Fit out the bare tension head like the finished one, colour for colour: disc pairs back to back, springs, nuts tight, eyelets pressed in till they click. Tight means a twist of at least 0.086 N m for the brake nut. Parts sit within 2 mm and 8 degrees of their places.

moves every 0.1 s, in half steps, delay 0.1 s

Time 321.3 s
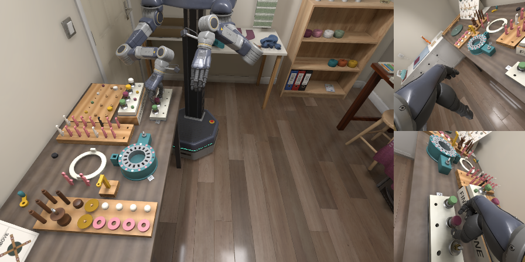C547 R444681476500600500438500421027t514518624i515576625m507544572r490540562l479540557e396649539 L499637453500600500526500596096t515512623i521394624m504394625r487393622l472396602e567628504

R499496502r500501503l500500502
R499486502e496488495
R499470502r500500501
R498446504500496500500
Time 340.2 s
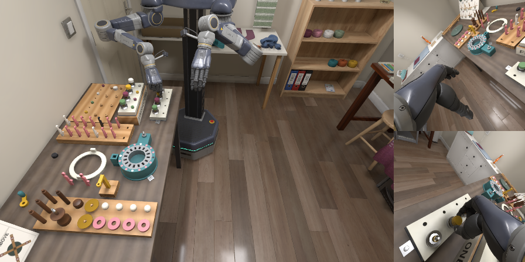C547 R445682492501600501536500407011t510529624i517565625m506544563r490541557l478541551e367622557 L499637453500600500526500596096t515512623i521394624m504394625r487393622l472396602e567628503

R496498503500596500500t512514496m500501499r500502499
R503498504500580500500
R509498505500558500500i500490497
R511498504500538500500
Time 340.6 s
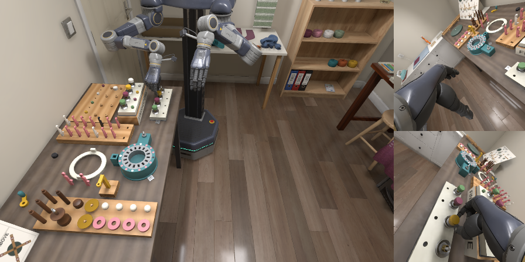C547 R443682492500600500474500404007t511531623i516561624m506545562r490543556l478541551e375634548 L498637453500600500526500596096t515512623i521394624m504394625r487393622l472396602e567628503

R512496502502524501500e526500473
Re514494483
R512498500500502500500
hold
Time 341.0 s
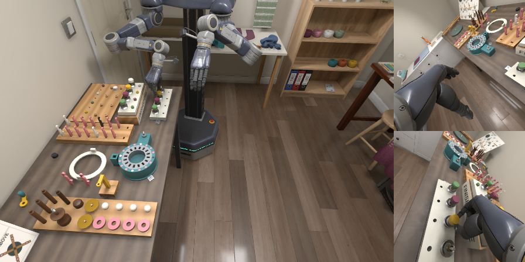C547 R443682493500600500459500409007t511532623i516561624m507545562r490543556l478541551e380635544 L499637453500600500526500596096t515512623i521394624m504394625r487393622l472396602e567628503

hold
Rt508508498i500494498
Rt502502500i500498500
Rt500499500i500501500
R512496500t501497500i500502500
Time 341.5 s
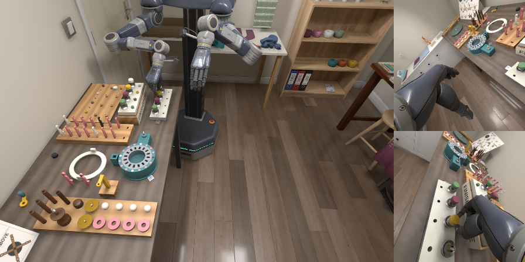C547 R443681492500600500459500409008t509531623i515562625m507545562r490543556l478541551e380635544 L499637453500600500526500596096t515512623i521394624m504394625r487393622l472396602e567628503

Rt502497500i500503500
Rt502496500i500503500m500500501
Rt505491501i500509500m500499505r500499502l500499504
Rt506490501i500509500m500499506r500498506l500499503
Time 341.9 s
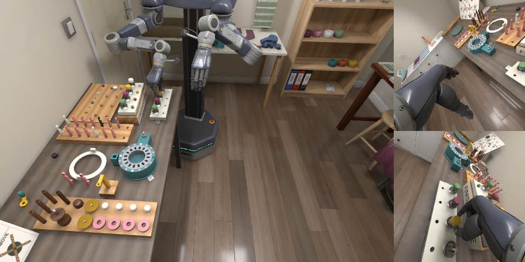C547 R445681492500600500460500409015t510526623i515567625m507545563r490543556l478541551e381634543 L499637453500600500526500596096t515512623i521394624m504394625r487393622l472396602e567628503

Rt504493501i500506500m500500506r500499504l501498506
Rt502498500m500500506r500497504l501499504
Rm500499505r500498504l501499504
Rt500501500m500499504
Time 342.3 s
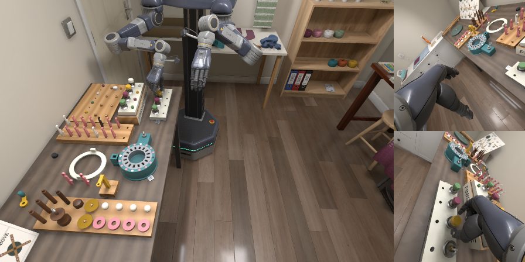C547 R445681492500600500460500409027t515518624i515575625m507544571r490540562l479539558e381634543 L499637453500600500526500596096t515512623i521394624m504394625r487393622l472396602e567628503

R499496502
R499486502r500501501
R501472503r500501501
R498450504r500501501
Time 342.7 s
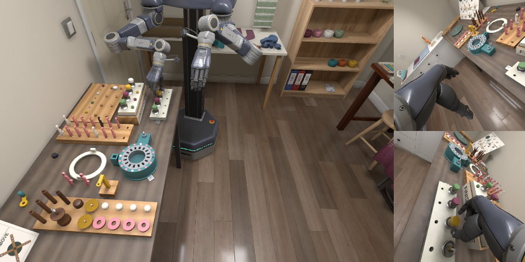C547 R444679492500600500460500409025t515519624i515575625m507543574r490540565l479539559e381634543 L499637453500600500526500596096t515512623i521394624m504394625r487393622l472396602e567628503

R493430505500498500500r500500501e493466496
R474420511500496500500r500500501e475458512
R453422520500492500500e462464532
R430444528500492500500e438480562
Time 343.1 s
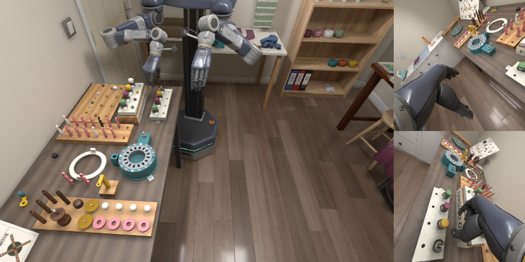C547 R441664493500600500462500408025t515519624i515575625m507543574r490540566l479539559e379627543 L499637453500600500526500596096t515512623i521394624m504394625r487393622l472396602e567628503

R414466532500492500500e433494584
R405482537501492498500e437506602
R403490536501492498500e442514614
R405492537500492500500
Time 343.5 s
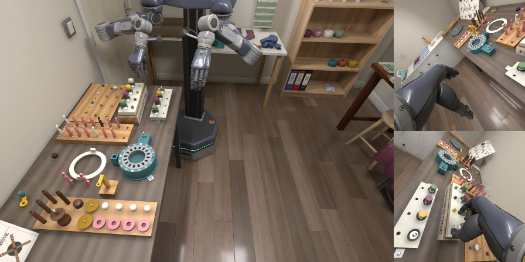C547 R421657500501600500468500405025t515519624i515575625m507543574r490540566l479539559e365625561 L499637453500600500526500596096t515512623i521394624m504394625r487393622l472396602e567628503

R405492537499490502500
R406490535500490500500
R406490535502492501500e488514605
R405492537502492501500e498510599
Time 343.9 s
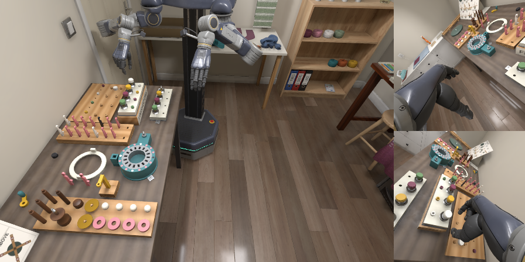C547 R400655508501600500475500403025t515519624i515575625m507543574r490540566l479539559e358630586 L499637453500600500526500596096t515512623i521394624m504394625r487393622l472396602e567628503

R405496537500492500500e507518595
R408510534500492500500e515528581
R419532531499492502500e521536566
R445562522499492502500e526546553
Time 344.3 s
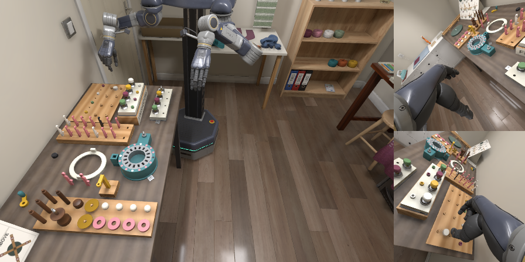C547 R379657515501600500480500402025t515519624i515575625m507543574r490540566l479539559e359634607 L499637453500600500526500596096t515512623i521394624m504394625r487393622l472396602e567628503

R467586514502492501500
R487594507502490501500
R498590504499492502500
R504570502499494502500e522536514
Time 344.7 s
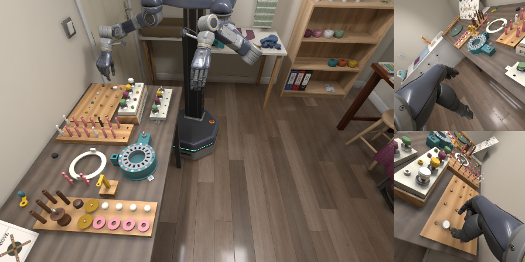C547 R373675517501600501487501401025t515519624i515575625m507543574r490540566l479539559e365645617 L499637453500600500526500596096t515512623i521394624m504394625r487393622l472396602e567628503

R504548502e514520508
R502526501500498500500e508512502
Re503504499
R501500503
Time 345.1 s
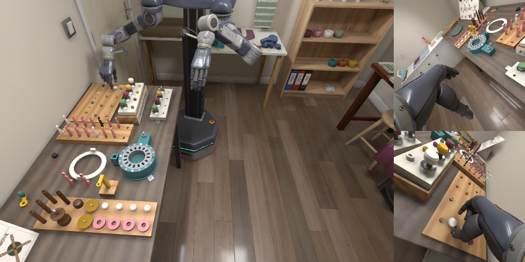C547 R373685517500600500490500401025t515519624i515575625m507543574r490540566l479539559e369651619 L499637453500600500526500596096t515512623i521394624m504394625r487393622l472396602e567628503

hold
hold
R502500501
R502516501
R502532501
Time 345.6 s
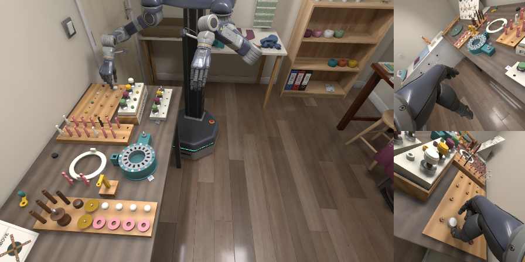C547 R373685517500600500490500401025t515519624i515575625m507543574r490540566l479539559e369651619 L499637453500600500526500596096t515512623i521394624m504394625r487393622l472396602e567628503

R501530503
R501522503
hold
R502502501
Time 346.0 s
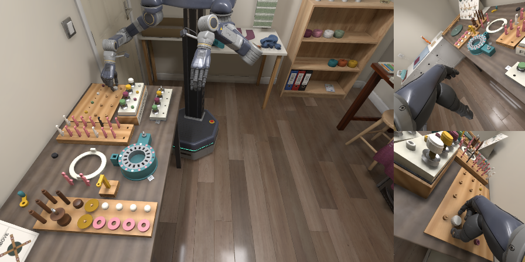C547 R373692517500600501490501401025t515519624i515575625m507543574r490540566l479539559e372655620 L499637453500600500526500596096t515512623i521394624m504394625r487393622l472396602e567628503

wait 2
Rt500505500i500496500
hold
Ri500496500
Rt500504500i500496500
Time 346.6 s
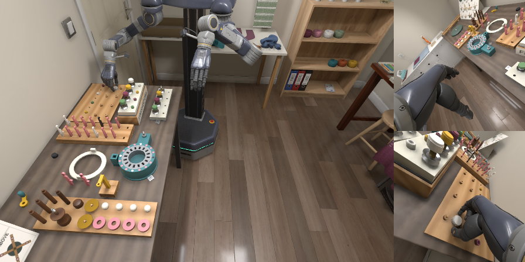C547 R373692517500600501490501401021t515522624i515572625m507543574r490540566l479539559e372655620 L499637453500600500526500596096t515512623i521394624m504394625r487393622l472396602e567628503

Rt500504500i500496500
Rt500504500i500496500
Rt500504500i500496500
Rt500504500i500496500
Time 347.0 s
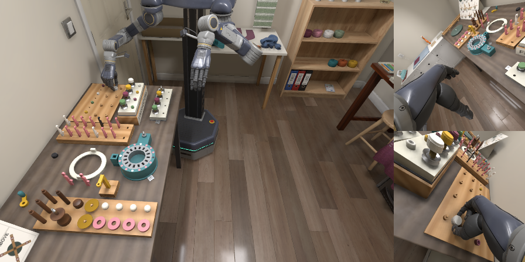C547 R373692517500600501490501401014t515527624i515568625m507543574r490540566l479539559e372655620 L499637453500600500526500596096t515512623i521394624m504394625r487393622l472396602e567628503

Rt500504499i500496499
Rt500509497i501491497m500500497r500500497l500501498
Rt501514496i502487496l501500497
Rm500500497r500500497l501500497
R501494503i502487497m500500497r500500497l501500498
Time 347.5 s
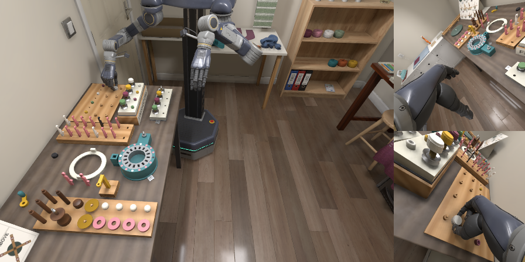C547 R373692517500600501490501401012t515528624i515566625m507543572r490540564l479539557e372655620 L499637453500600500526500596096t515512623i521394624m504394625r487393622l472396602e567628503

R501486503497500501500t501509498i501492498m500500497r500500497l500500498
R502470501t501505499i501495499m500500497r500500497l500500498
R502452501m500500497r500500497l500500498
R504430502500496500500m500500497r500501498l500501498e470460488
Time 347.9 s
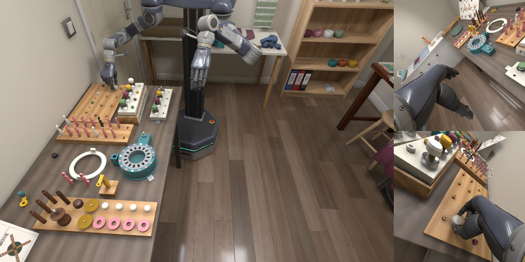C547 R373688517500600499489499401012t515528624i515566625m507543568r490540560l479539555e371654620 L499637453500600500526500596096t515512623i521394624m504394625r487393622l472396602e567628503

R504408502500488500500m500501498e463446484
R516400500500480500500e464444478
R538404498500470500500t500506499i500494499r499502499l500501500e467444468
R563426494500466500500t500508498i500492498m500500499l500501499e473456462
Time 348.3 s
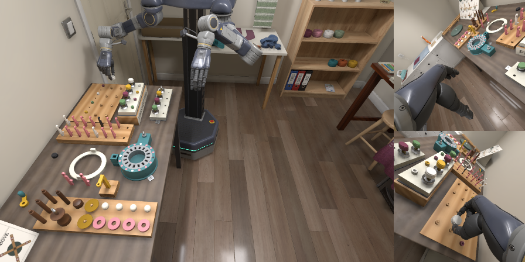C547 R374670517500600499498499400013t515528624i516567625m507544565r490541558l479540553e365644617 L499637453500600500526500596096t515512623i521394624m504394625r487393622l472396602e567628503

R588460489500464500500t501509498i501491498r500501499e480476457
R605486487500464500500t500508498i501492498m500501498r500501498l500501499
R608498486501464498500t500505499i501495499m500501499r500501499
R608502486501464498500
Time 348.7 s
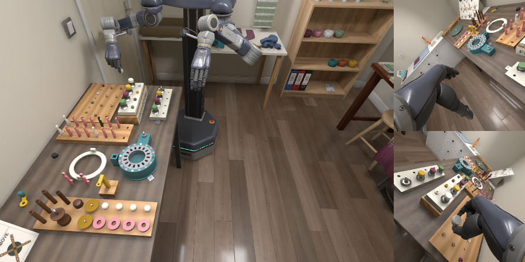C547 R389660515499600499522499402012t515528624i515566625m507544564r490542557l478541552e360638608 L499637453500600500526500596096t515512623i521394624m504394625r487393622l472396602e567628503

R609502489500464500500m500499501r500500501l501499501e494492428
R609502489500466500500e497488423
R608502486500466500500e502490414
R608504486498464499500e511496410
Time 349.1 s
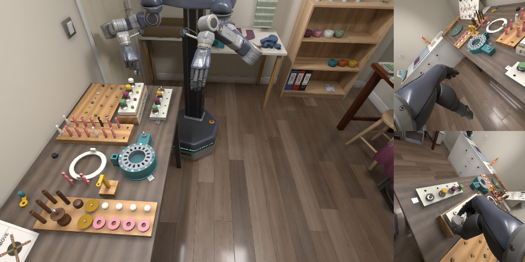C547 R416660512500600500550500413013t515528624i515567625m507544564r490543557l479541552e359636592 L499637453500600500526500596096t515512623i521394624m504394625r487393622l472396602e567628503

R605510487498464499500e517498411
R595528489500466500500t501506499i501494499m500500501
R577554492500466500500t501508498i501492498m500501500
R550566496499470497500t501509498i501491498m500501499r500500499l500501499
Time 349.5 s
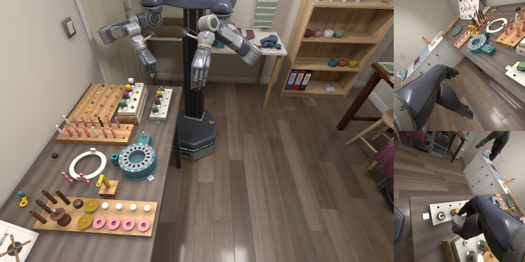C547 R439664509499600500572501430013t515528624i515567625m507544564r490543558l479541552e362636573 L499637453500600500526500596096t515512623i521394624m504394625r487393622l472396602e567628503

R523560499499478497500t501511497i501489497
R508542502498488499500t501512497i502488497
R501518503t501510497i502490497m500500499r500501499
R499504502t500505499i501494499
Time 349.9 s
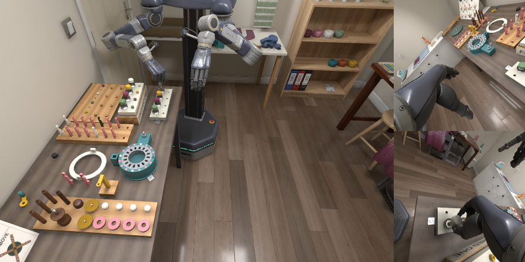C547 R446677508500600500583500444012t515528624i515566625m507545564r490542557l478542551e366643570 L499637453500600500526500596096t515512623i521394624m504394625r487393622l472396602e567628503

R499500502500500500500i500495499m499500500
Rm500500501r500499501l500499501
Rm500499502
hold
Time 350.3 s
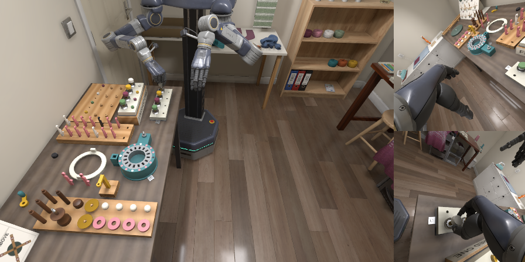C547 R446677508500600500583500444013t515528624i515566625m506545563r490543557l478542552e366644570 L499637453500600500526500596096t515512623i521394624m504394625r487393622l472396602e567628503

hold
R499498502
R498502499
R498508499
R501512503e499500502
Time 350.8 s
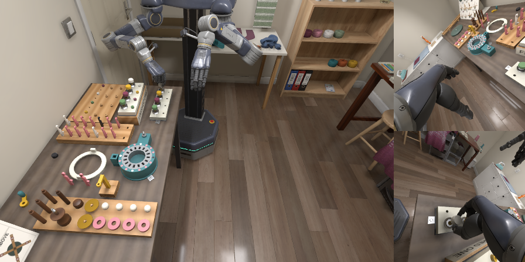C547 R446678507500600500583500444012t515528624i515567625m507544565r490542557l478541552e366644570 L499637453500600500526500596096t515512623i521394624m504394625r487393622l472396602e567628503

R501516503
R499512502500506500500
R499504502500520500500
R501500503500538500500i501494499
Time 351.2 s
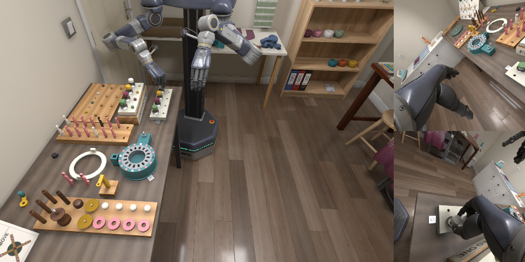C547 R445681508500600500580500441012t515528624i515566625m507544565r490542557l478541552e366645571 L499637453500600500526500596096t515512623i521394624m504394625r487393622l472396602e567628503

R501500503500558500500i501495499
R502500501500560500500
R502500501500544500500i501494498
R500500500500524500500t502508498i501493498m500501500
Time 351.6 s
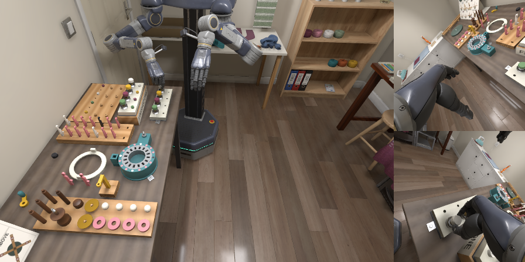C547 R446681508500600500552500415013t514527624i515566625m507544565r490542557l478541552e368648572 L499637453500600500526500596096t515512623i521394624m504394625r487393622l472396602e567628503

R500500500500510500500t502510498i501492498m500501499r499501499l500501499
hold
Rt502512497i501492498m500500499
Rt502513496i501490497m500500499r500500499
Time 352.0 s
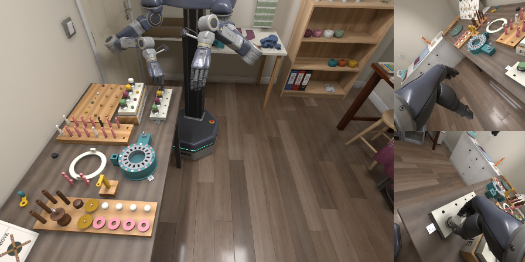C547 R445681508500600500545500411013t515527624i515565625m507545564r490543557l478542551e369649571 L499637453500600500526500596096t515512623i521394624m504394625r487393622l472396602e567628503

R500496504507500504500t501507499i501495499
R500492509518500510500t500499500i501500500m500500501r500500501
R492490507526496514500t500497500i501501500m500500501r500500501
R477492504530492516500t500495500i500500499
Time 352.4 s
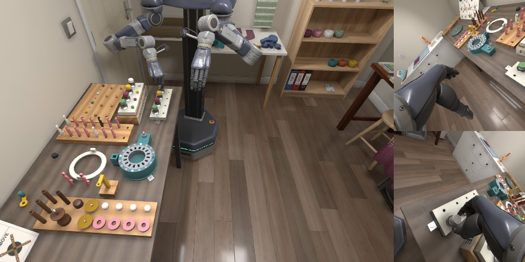C547 R445680508495600509546510412014t515528624i516569626m507545564r490543557l478542551e369647567 L499637453500600500526500596096t515512623i521394624m504394625r487393622l472396602e567628503

R471492507525490513500t500495500i500499499
R473494515516490509500t500497500e492474493
R482498524507490504500i501495499
R495500529504488502500
